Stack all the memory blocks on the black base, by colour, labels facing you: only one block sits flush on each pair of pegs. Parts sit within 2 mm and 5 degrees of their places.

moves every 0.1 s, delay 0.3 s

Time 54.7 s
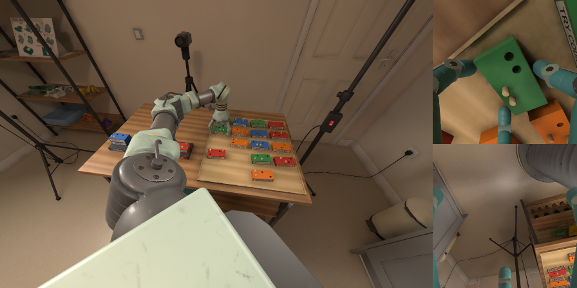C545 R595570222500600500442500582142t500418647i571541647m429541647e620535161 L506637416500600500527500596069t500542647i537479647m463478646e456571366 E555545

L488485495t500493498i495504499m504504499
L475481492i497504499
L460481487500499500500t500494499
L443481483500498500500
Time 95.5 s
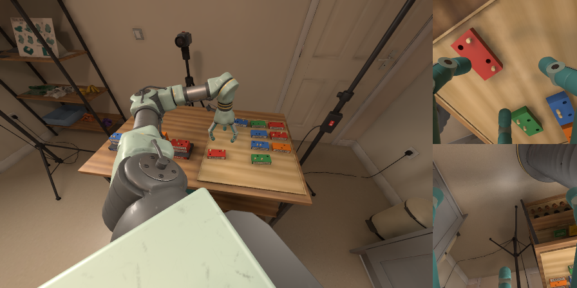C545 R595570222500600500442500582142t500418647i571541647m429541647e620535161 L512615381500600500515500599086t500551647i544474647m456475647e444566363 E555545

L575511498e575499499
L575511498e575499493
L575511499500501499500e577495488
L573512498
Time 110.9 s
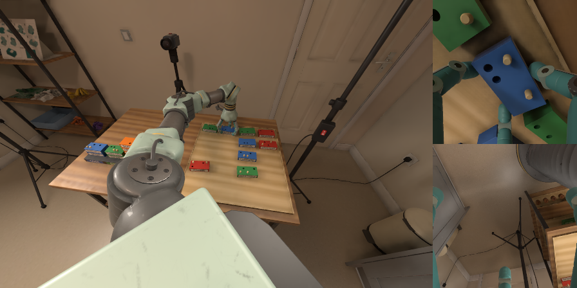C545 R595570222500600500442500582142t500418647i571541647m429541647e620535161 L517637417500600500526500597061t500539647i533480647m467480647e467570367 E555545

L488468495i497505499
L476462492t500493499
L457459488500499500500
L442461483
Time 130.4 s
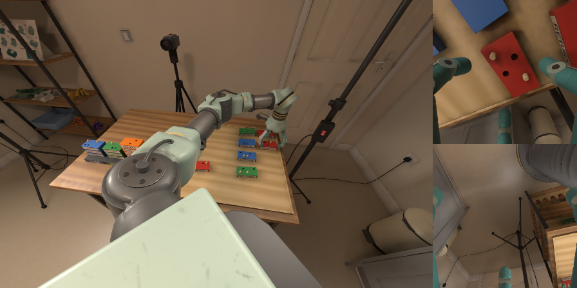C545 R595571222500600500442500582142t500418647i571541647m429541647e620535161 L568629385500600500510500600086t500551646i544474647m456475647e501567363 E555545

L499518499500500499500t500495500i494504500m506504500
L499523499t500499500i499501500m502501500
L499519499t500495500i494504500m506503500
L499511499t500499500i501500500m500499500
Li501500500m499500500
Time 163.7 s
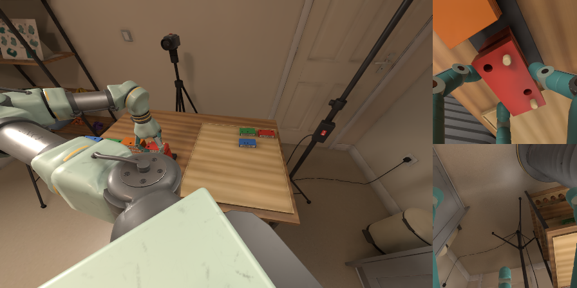C545 R595570222500600500442500582142t500418647i571541647m429541647e621535161 L434614359500600499515501599057t500539646i530480646m470480646e388540309 E555545

hold
hold
hold
Lt500497500i499502500m501502500
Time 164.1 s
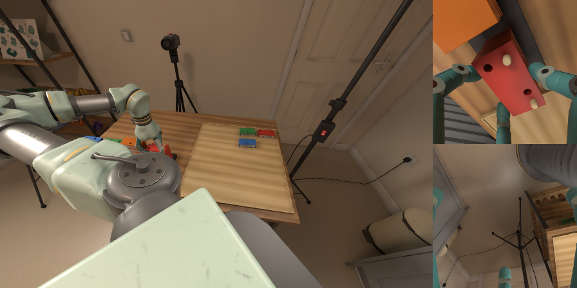C545 R595570222500600500442500582142t500418647i571541647m429541647e621535161 L434617359500600499515501599057t500539646i530480646m470480646e388542309 E555545

L500500499t500499500i499500500m500500501
Lt500501500i501499500m499499500
L499497499t500503500i503499500m497499500
L499486499t500504500i504498500m496498500
L500474500t500508500i509496500m491496500
L507463502t500509500i511495500m489495500
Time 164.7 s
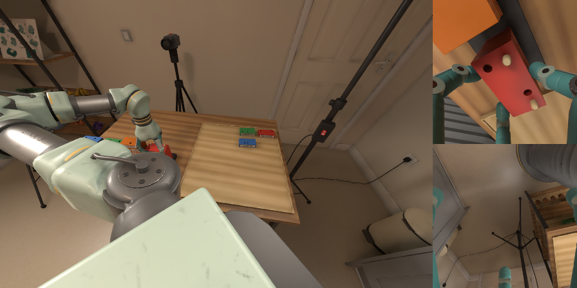C545 R595570222500600500442500582142t500418647i571541647m429541647e621535161 L434617359500600499515501599059t500540647i530479646m470479646e388542309 E555545

L516461506i510497501
L535474515500499500500m494498501e515496534
L552492524500498500500e524509554
L565507531500498500500i501500500m498500500e534518568
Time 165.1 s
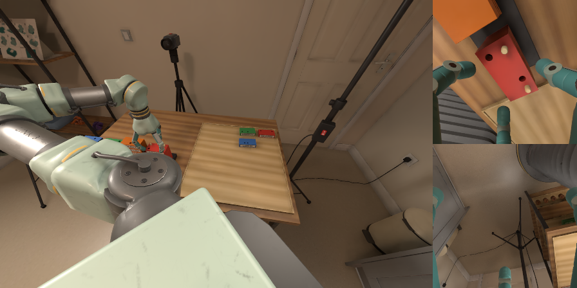C545 R595570222500600500442500582142t500418647i571541647m429541647e621535161 L435608360500600499515501599079t500549647i540475646m460475646e388539308 E555545

L568513532500498500500e540520568
L568514532500498500500e546522565
L567514530501498500500
L568514530501498500500
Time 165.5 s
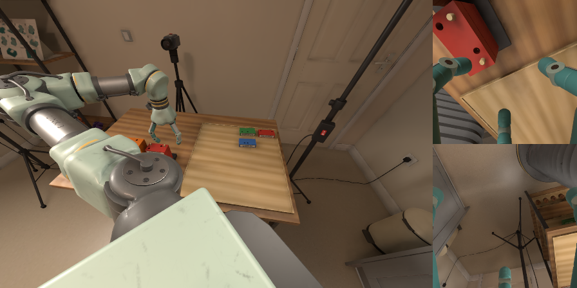C545 R596570222500600500442500582142t500418647i571541647m429541647e621535161 L453605369500600499513501599085t500551647i544475647m456474647e395540324 E555545

L568514530501498500500
L568515531501498500500
L567515531501498500500
L567515530501498500500
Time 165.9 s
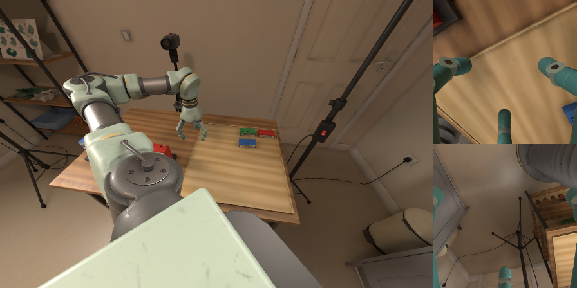C545 R595570222500600500442500582142t500418647i571541647m429541647e621535161 L477611380500600499510501599086t500551647i544475647m456474646e412547346 E555545

L567514530501498499500
L567514530
L567515531501498500500
L567515531501498500500
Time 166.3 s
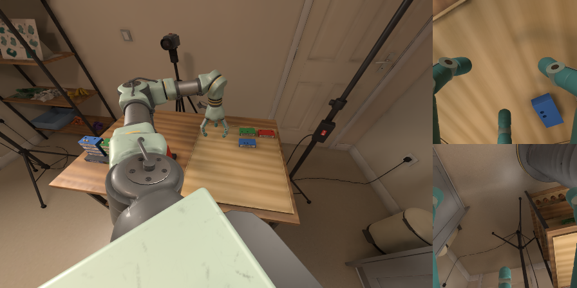C545 R595570222500600500442500582142t500418647i571541647m429541647e620535161 L501617392499600499507501600086t500551647i544475647m456474646e435557361 E555545

L566515530502498500500
L559513527
L550511523502499500500
L536509517
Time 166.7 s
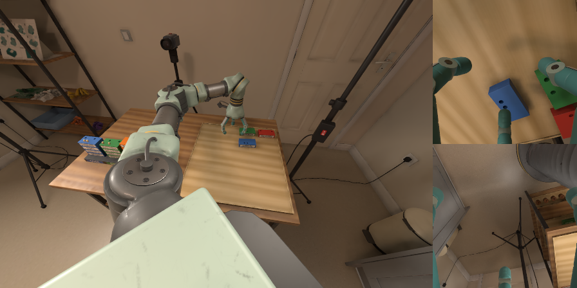C545 R595570222500600500442500582142t500418647i571541647m429541647e620535161 L526623403500600498505502600086t500551647i544475647m456474646e461564368 E555545

L525506512
L512503506
L505500502
hold
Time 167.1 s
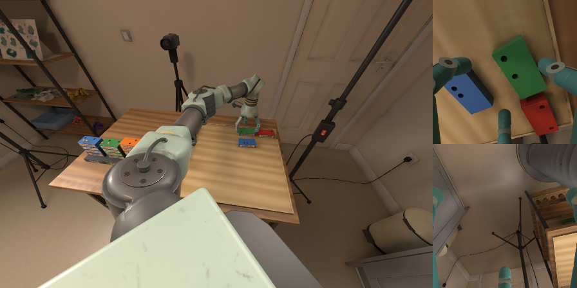C545 R595570222500600500442500582142t500418647i571541647m429541647e620535161 L543628411499600499504501600086t500551647i544475647m456474646e486566367 E555545

hold
hold
L498509499500499499500t500496500i497502500m503502500
L498518499i496502500m504503500
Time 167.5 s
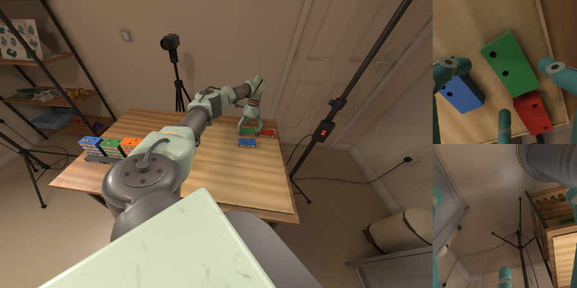C545 R595570222500600500442500582142t500418647i571541647m429541647e620535161 L545628412499600500504500600086t500551647i544475647m456474646e492566366 E555545

L498523499t500497500i498501500m503502500
L499519499t500497500i496502500m504502500
L499511499t500499500i499500500m501500500
hold
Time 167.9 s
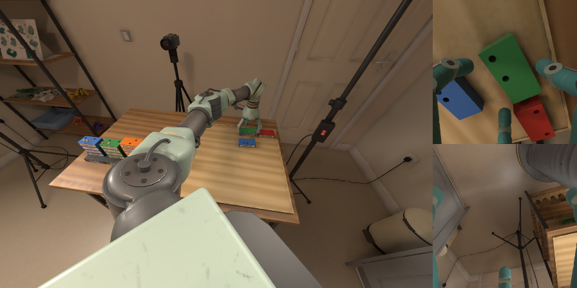C545 R595570222500600500442500582142t500418647i571541647m429541647e620535161 L545633412500600500503500600079t500547647i541476647m459476646e492568366 E555545

L500499498t500501500i501500500m499500500
hold
hold
Lt500491500i493504500m507504500
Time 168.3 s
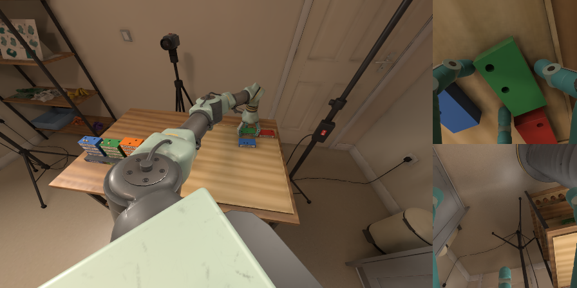C545 R595570222500600500442500582142t500418647i571541647m429541647e620535161 L545637412500600500503500600076t500546647i540477647m460477646e493571365 E555545

L499499499t500488500i490506500m510506500
Lt500495500i497502500m503502500
L499497498t500497499i495503499m505503499
L495491497t500496499
L488485496t500494499i494504499m506504499
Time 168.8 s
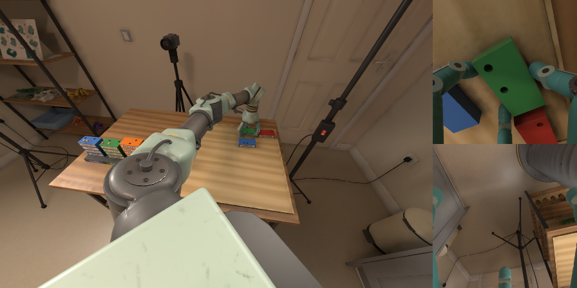C545 R595570222500600500442500582142t500418647i571541647m429541647e620535161 L545637413500600500503500600063t500539647i534480647m466480647e493571365 E555545

L475479493i495504499
L463476489t500494499
L448473485500501500500i498504499m502504500
L437472482
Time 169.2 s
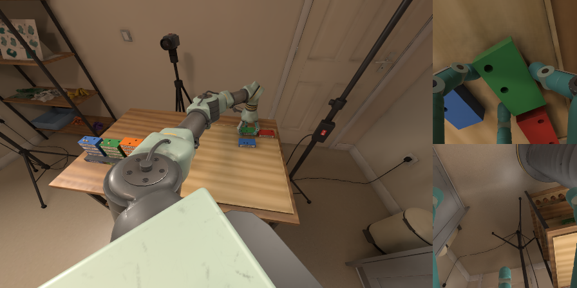C545 R595570222500600500442500582142t500418647i571541647m429541647e620535161 L543634412500600500503500600059t500539647i531480646m469481646e490570366 E555545

L429473480500502500500
L427475479
L427477478499502500500i500504499m501505499
L427477479
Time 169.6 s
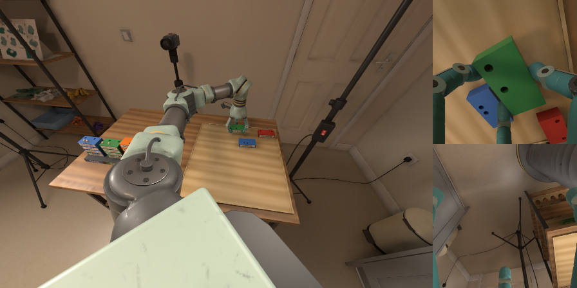C545 R595570222500600500442500582142t500418647i571541647m429541647e620535161 L525625407500600501504499600058t500539647i530481646m470481647e468566368 E555545

L427479479
L426479479499501500500
L426480479500502500500
L426481478
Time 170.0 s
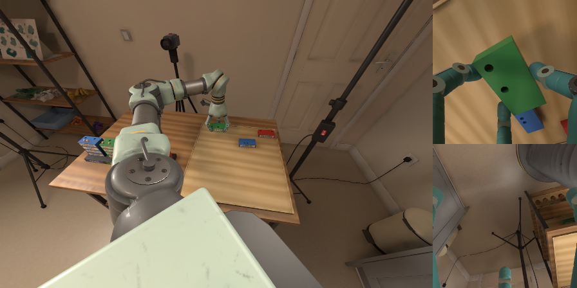C545 R595570222500600500442500582142t500418647i571541647m429541647e620535161 L499618400501600501506499600058t500539647i530481646m470481646e441559363 E555545

L427482478500502500500i500504500m500504499e448477459
L426483479e452481456
L426484479499502500500e456484454
L426485479
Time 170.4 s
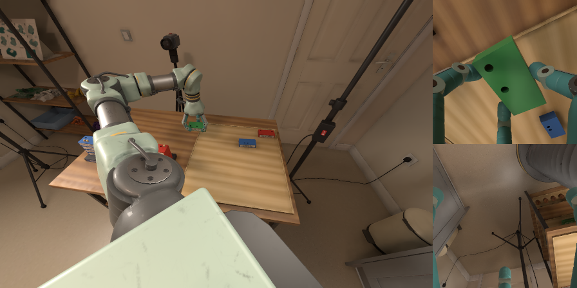C545 R595570222500600500442500582142t500418647i571541647m429541647e621535161 L473611393501600501508499600058t500539647i530481646m470481646e419549351 E555545

L426486478
L426487478500501501500
L425487478500502501500e474485451
L425489478e478489453
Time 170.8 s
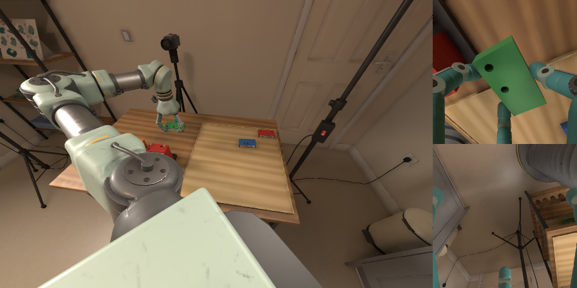C545 R595570222500600500442500582142t500418647i571541647m429541647e621535161 L446607386501600500510500600058t500539647i531481646m470481646e402543334 E555545

L425491479
L425493479500501500500
L425496479500502500500
L427500479e491497470
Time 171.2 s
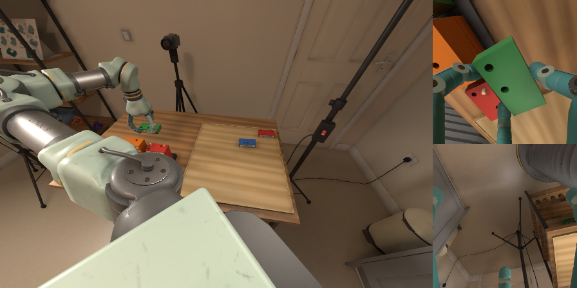C545 R595570222500600500442500582142t500418647i571541647m429541647e621535161 L420602378500600500512500599058t500539647i531481646m470481646e392537316 E555545

L435505481e492504475
L445509484500501501500
L461512488
L476513492
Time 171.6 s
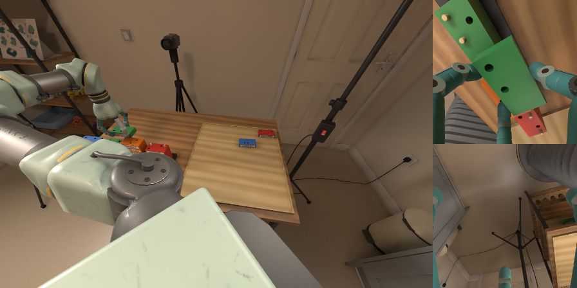C545 R595570222500600500442500582142t500418647i571541647m429541647e621535161 L393602371501600500513500599058t500539647i531481646m470481646e387533303 E555545

L489509496
hold
hold
hold
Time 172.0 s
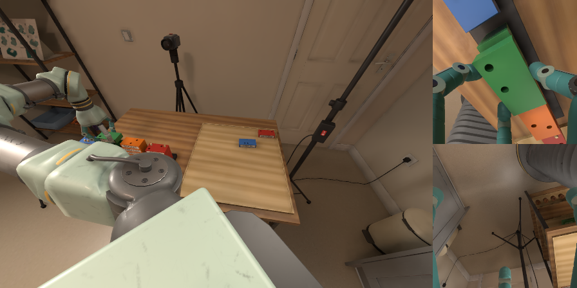C545 R596570222500600500442500582142t500418647i571541647m429541647e621535161 L380607368500600500514500599058t500539647i531481646m470481646e386536299 E555545

hold
L500500498500501501500
L499502498499501501500
L499504498499501501500
L499505498
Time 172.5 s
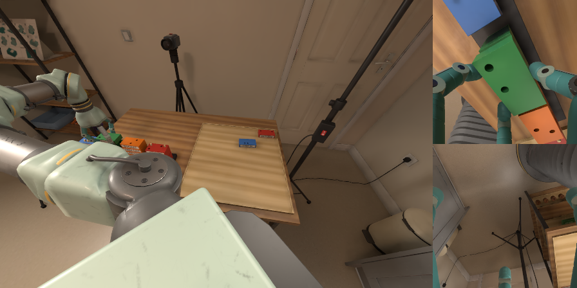C545 R596570222500600500442500582142t500418647i571541647m429541647e621535161 L380608368500600500514500599058t500539647i531481646m470481646e385537299 E555545

L499505498
L499505498
L499504499
L500502499
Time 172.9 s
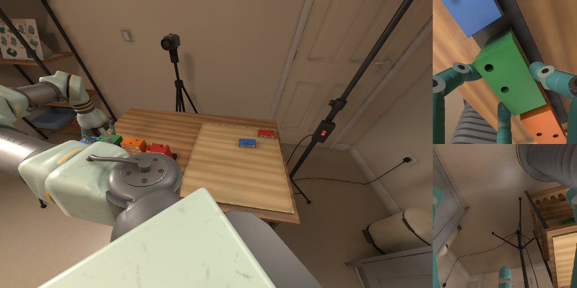C545 R596570222500600500442500582142t500418647i571541647m429541647e621535161 L379610367499600499515502599058t500539647i531481646m469481646e385537299 E555545

hold
hold
hold
Lt500497499i500502500m500502500
